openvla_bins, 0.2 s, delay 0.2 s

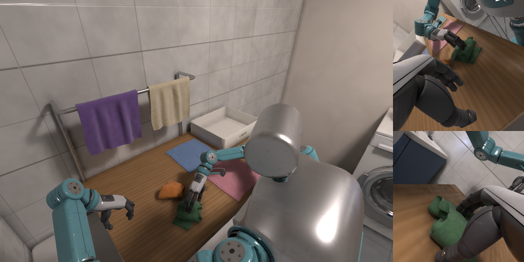R -10 329 870, -17 96 20, -46 10 -88, 79, tips 15 0 124, 21 94 126, 4 94 125. L -269 315 684, 1 86 51, -78 32 -53, 50, tips 15 -14 124, 21 -79 126, 4 -79 125. Base. Camera 762, -1 -86 -51

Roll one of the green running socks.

127 129 127 126 128 128 173 128 131 128 128 126 128 128 125 128 128 128 128 128 128 128 134 128 128 128 128 128 128 128 128 128 128 128 128
